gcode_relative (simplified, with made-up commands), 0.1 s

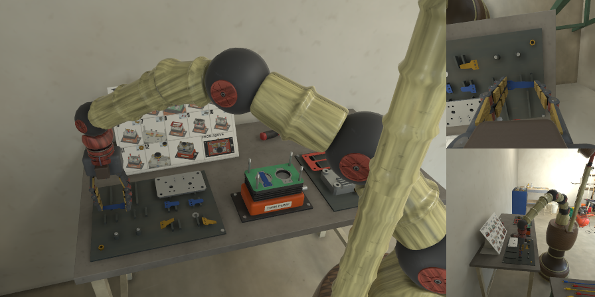R 479 614 874, 0 1 -100, -3 100 1, 65. Base. Camera -275 417 1582, 80 -12 -59, -15 -99 0

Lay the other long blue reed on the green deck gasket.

G91 G1 X0.1 Y-21.9 Z7.0 A-0.1 B0.0 C-3.8 S60.0
